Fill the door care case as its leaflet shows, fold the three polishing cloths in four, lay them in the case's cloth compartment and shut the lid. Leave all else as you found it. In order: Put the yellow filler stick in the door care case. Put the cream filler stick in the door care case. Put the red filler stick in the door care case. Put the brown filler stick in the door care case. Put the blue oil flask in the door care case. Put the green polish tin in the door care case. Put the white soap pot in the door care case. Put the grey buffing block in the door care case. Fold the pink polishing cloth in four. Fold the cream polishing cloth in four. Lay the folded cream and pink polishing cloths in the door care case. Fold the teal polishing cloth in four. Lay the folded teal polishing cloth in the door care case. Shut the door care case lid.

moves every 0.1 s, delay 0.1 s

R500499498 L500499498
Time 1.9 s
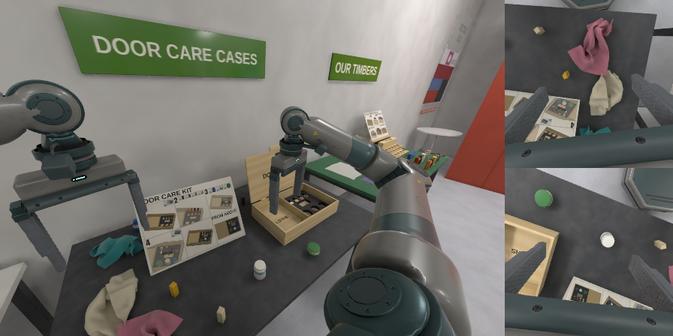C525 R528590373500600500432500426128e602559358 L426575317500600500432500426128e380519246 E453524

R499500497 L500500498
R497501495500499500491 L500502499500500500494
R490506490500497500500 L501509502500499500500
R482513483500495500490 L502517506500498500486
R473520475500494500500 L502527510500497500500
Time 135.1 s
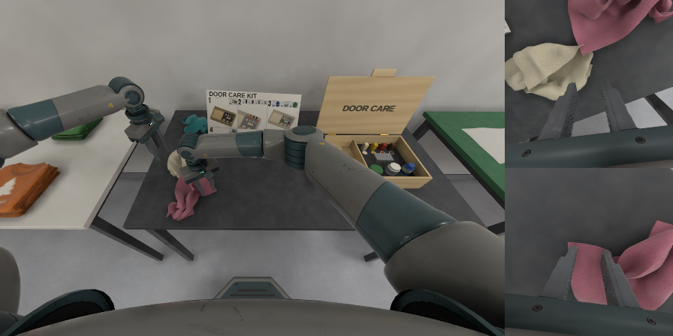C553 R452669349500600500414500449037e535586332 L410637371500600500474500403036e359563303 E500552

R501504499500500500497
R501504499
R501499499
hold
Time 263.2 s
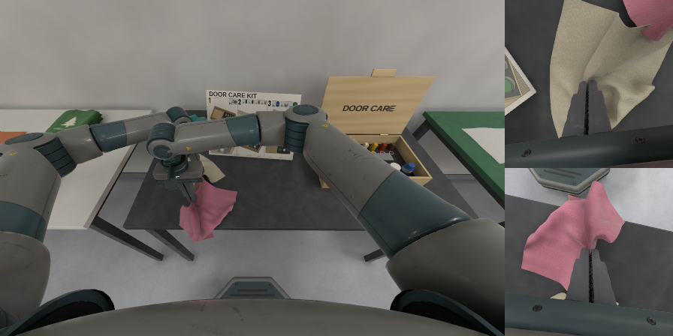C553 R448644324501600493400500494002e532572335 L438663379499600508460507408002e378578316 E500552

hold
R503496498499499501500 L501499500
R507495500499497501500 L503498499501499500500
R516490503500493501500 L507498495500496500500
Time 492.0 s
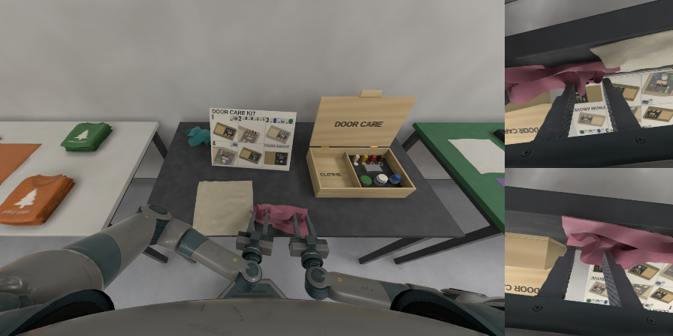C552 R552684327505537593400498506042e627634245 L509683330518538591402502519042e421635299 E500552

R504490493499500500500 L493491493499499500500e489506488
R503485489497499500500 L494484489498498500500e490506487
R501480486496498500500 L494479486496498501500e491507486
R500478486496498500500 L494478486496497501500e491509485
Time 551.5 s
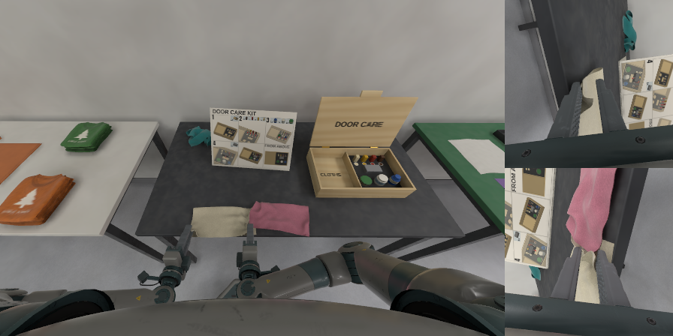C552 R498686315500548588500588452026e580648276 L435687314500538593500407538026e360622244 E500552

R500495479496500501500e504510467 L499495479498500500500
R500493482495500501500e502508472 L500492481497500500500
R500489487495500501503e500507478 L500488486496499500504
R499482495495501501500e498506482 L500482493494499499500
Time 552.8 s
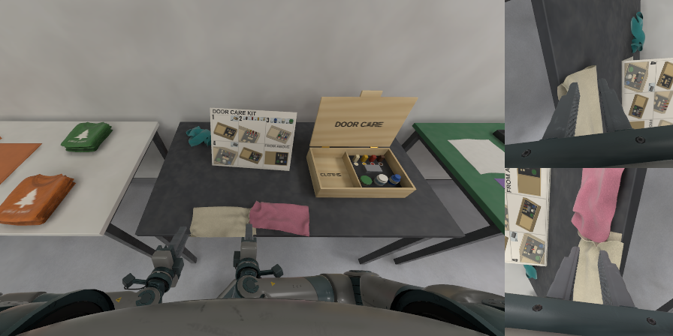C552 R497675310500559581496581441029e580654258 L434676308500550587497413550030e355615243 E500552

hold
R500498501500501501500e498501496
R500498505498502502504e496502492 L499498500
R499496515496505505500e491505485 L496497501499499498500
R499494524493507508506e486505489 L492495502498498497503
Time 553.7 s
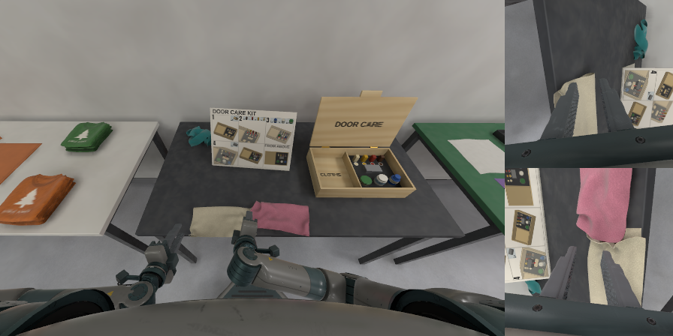C552 R496673322502568573478571434038e574656256 L429674310500554584489416553033e351610244 E500552

R497490541488513513500 L476489508494494490500
R497490540488513513504 L476489508494493490503
R495491536488514512500 L476489507493493491500
R492493531488514510500 L476490508493493491500
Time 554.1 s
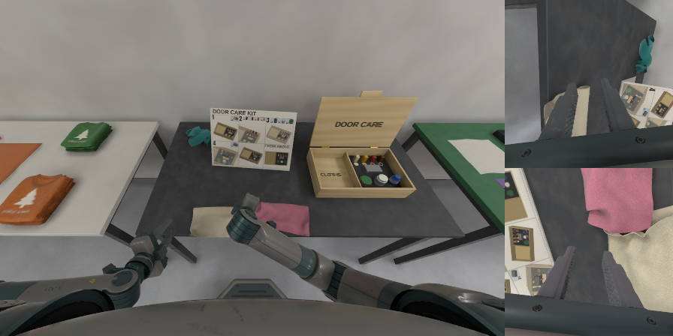C552 R495670337501579562457556429042e565655263 L421671313500560580475422558036e345599244 E500552

R488496523487515509500 L477490508493493492500
R485499517487515507500 L478492507493492492500
R483501513486516507500 L480492506493492492500
R483501511487515506500e465487524 L482493505493492493500
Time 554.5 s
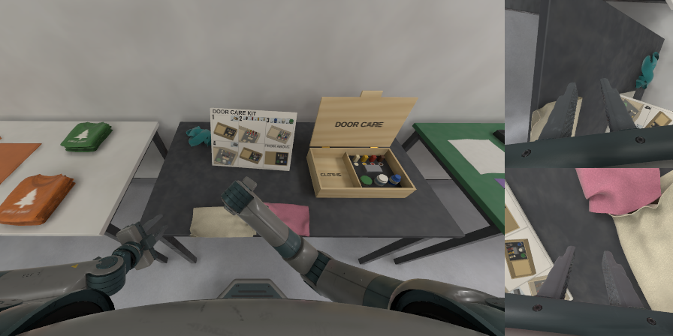C552 R491669345503588548440540431042e552652269 L413668315499567575462431561036e340588245 E500552

R488500507491510504500e488486531 L488495503495494496500
Re511486536 L494497502
Re525486537
R501499499e529484538
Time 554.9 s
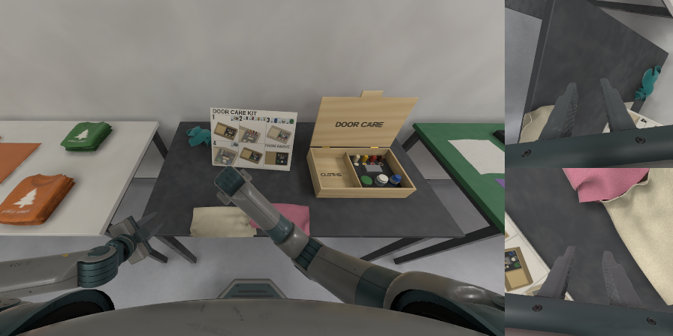C552 R487669347504592539431531435042e546648278 L409667317498571571455436563036e339582245 E500552

Re528482538
R501500499499500501500e526479538
R501500499e525477538
Re523475538 L501499499
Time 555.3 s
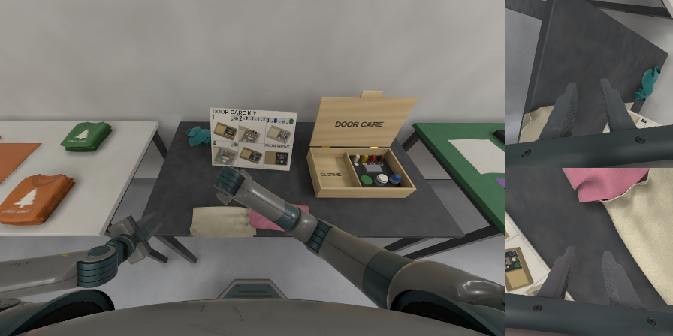C552 R486669347504592539431531435042e555642291 L409667317498571571455436562036e338581245 E500552

Re521472537
Re519470537
Re517468536
Re514466536
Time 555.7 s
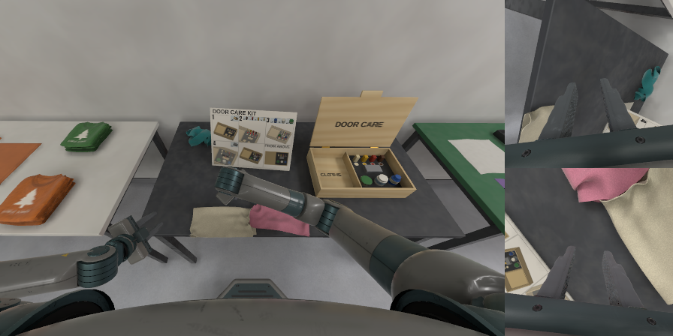C552 R486669347504592539430530435042e563634303 L409666317498571571455436562036e338581245 E500552

Re512464535
Re510461534
Re507459533
Re505458532
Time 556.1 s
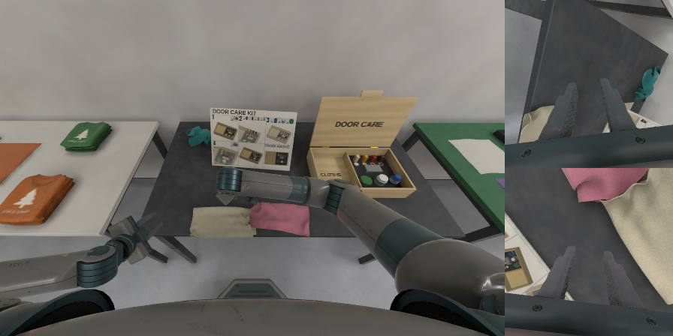C553 R486669347504592539430531435042e567622315 L409666317498571571455436562036e338581245 E500552

Re502457531
Re499455529 L501499499500500500503
R497500501496503501500e494459525 L497498501499498498500
R491500505492508503500e489471517 L490496503496495496500
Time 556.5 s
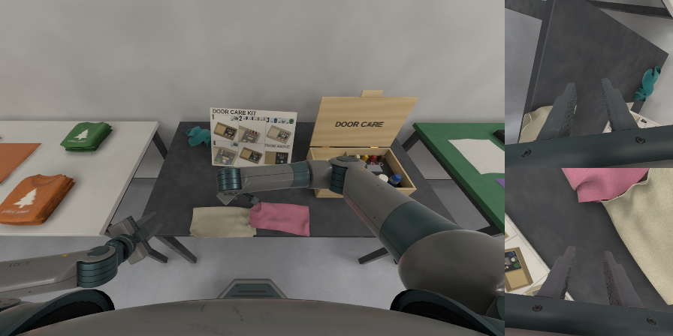C553 R486669347504592539430530435042e569607325 L409666316498571571455436563039e338581244 E500552

R486501509488513505500 L485495504494493494500
R482501511486515506500 L483494505493492494500
R481501510485516506500 L482494505492491493500
R480501509486516506500 L482494506492491493500
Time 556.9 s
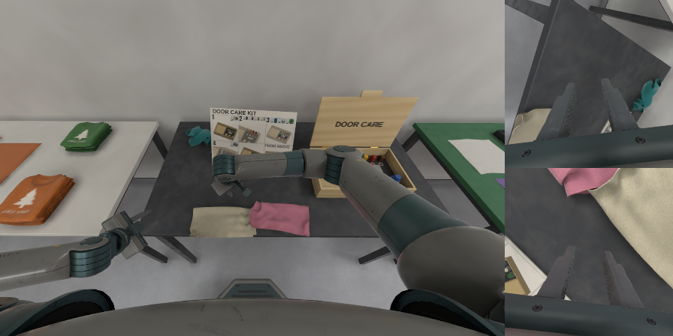C553 R481670350504597526420518443042e565601330 L404665318497575566446444563039e337576244 E500552

R477502505487517506500 L481493506492491493500
R473504497489517505500 L482494505492491493500
R467508485491518504500 L482494505492491493500
R461511474494519503500 L482494505492491494503
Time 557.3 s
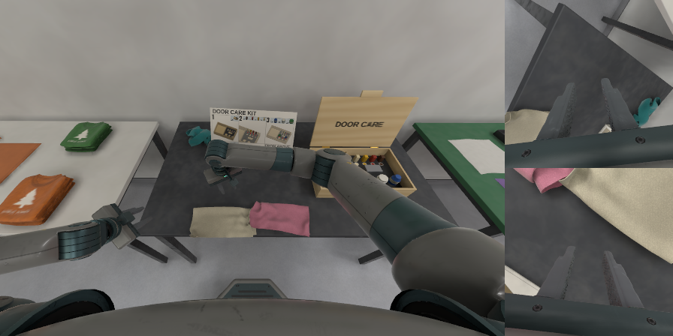C553 R473671351501600510409505458042e557603328 L397664320497582558435455561039e335568244 E500552

R457514466496520502500e457516485 L482494505492491494500
R455515462496521502500 L482493505493491494500
R455516461496520501500 L483494505493491493500
R456516460497519501500 L484494505493492494500
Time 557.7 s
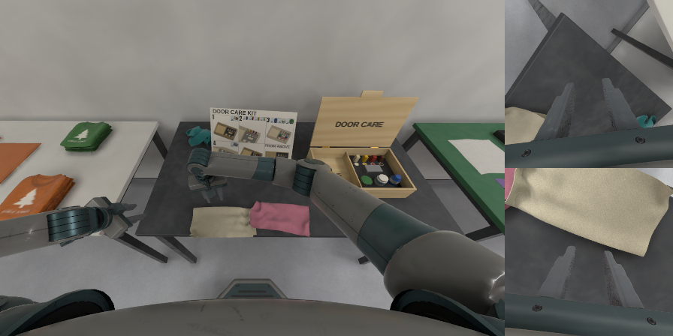C553 R458676341501600503402501481042e544608324 L391662322498587550426465557042e335562243 E500552

R460517461498515501500 L487494504494493495500
R466518462499510501500 L490495503495495496500
R475515469499505501500 L494496502497496497500
R485510478 L497497501
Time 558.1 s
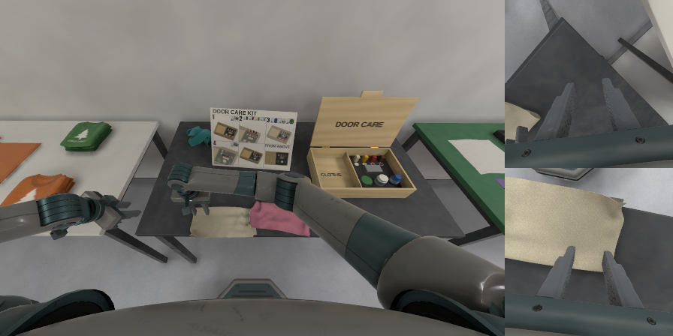C553 R445683328501600500400501497042e530614316 L386661324500590543419474553042e335559242 E500552

R493505488 L499498500499499499500
R498502494
hold
hold
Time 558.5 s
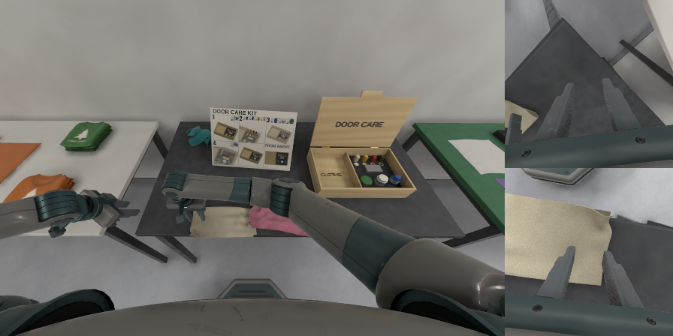C553 R442685324500600500400500498042e527616312 L385660325500591542418476552042e334558242 E500552

hold
R501501499
R501503499
R501506498
R501509498
R501511497
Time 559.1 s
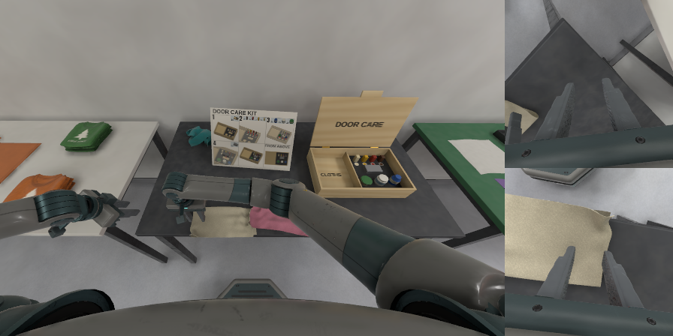C553 R442686324500600500400500498042e526617312 L385660325500591542418476553042e334558242 E500552

R501512497
R501510497
R501507498
hold
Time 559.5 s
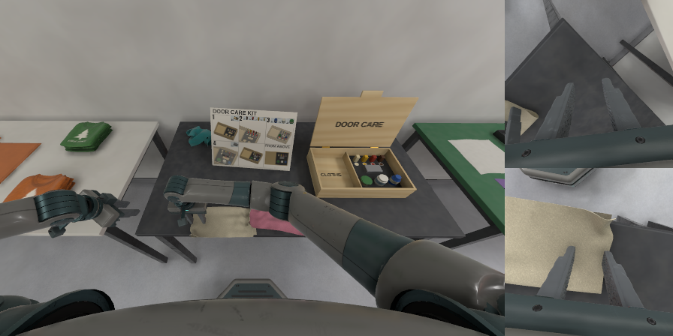C553 R442690323500600500400500498042e526618310 L385660324500591542418476553042e334558242 E500552

hold
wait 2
R501500499
R501501499
R501502499
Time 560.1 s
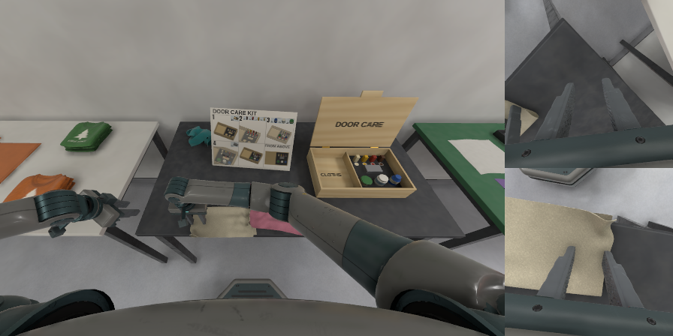C553 R442691323500600500400500498042e526619310 L385660324500591542418476553042e334558242 E500552

R501502499
R500502499
R500503499
R501503499501500500495
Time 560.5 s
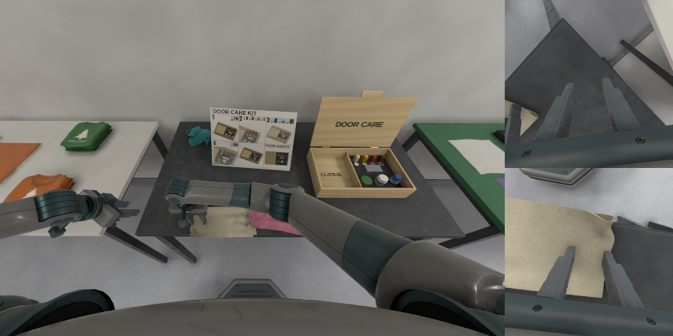C553 R442692323500600500400500498042e526619310 L385660325500591542418476553042e334558242 E500552

R502503499
R503502499500501500494
R505502499500501500497
R505502499500500500494
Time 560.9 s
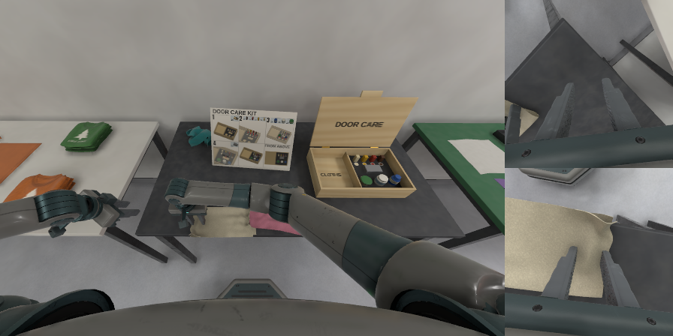C552 R442692323500600501400500498036e526619310 L385660325500591542418476553042e334558242 E500552

R505502499
R505502499500500499496
R506503499
R506503500500500499495
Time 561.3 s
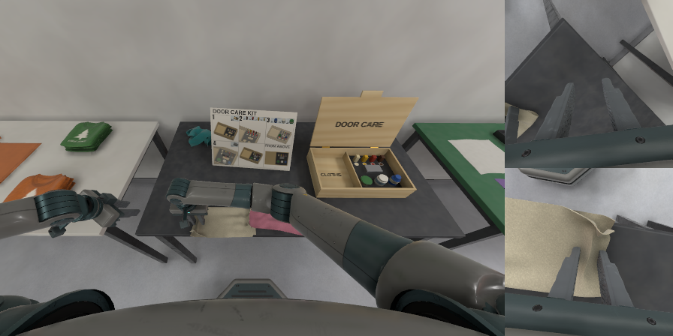C552 R442692323499600500400499498027e527620310 L385660325500591542418476553042e334558242 E500552

R506502500
R506502500500500500497
hold
R505503499500500500495
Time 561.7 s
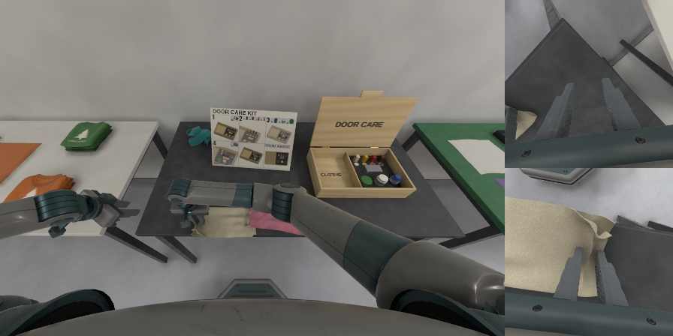C552 R443692323499600500400499498020e528620310 L385660325500591542418476553042e334558242 E500552

R505503499
R505503499500500499496
R506502499
R506502500500500499497
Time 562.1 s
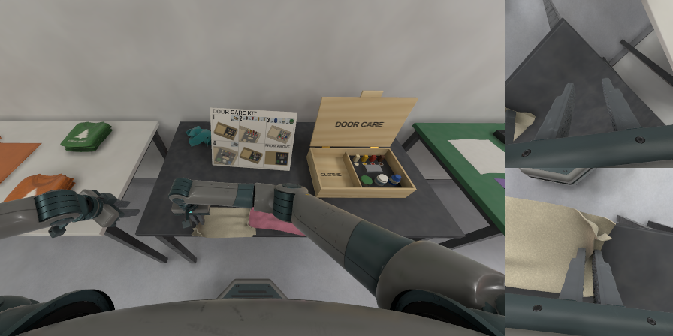C552 R444692323499600500400499498012e529620310 L385660325500591542418476553042e334558242 E500552

R507503500
R506503500500500499497
hold
R504502499500501500497
